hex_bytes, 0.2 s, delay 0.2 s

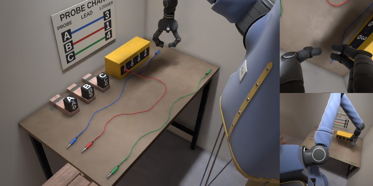R 164 840 1375, -1 100 -1, -99 -1 15, 25, tips 0 -24 159, 15 23 160, -15 23 160. Base. Camera 979, 1 66 75, 100 -1 0

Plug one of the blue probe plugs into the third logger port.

6939779777FC800970D6F800800800800800800800800800800800800
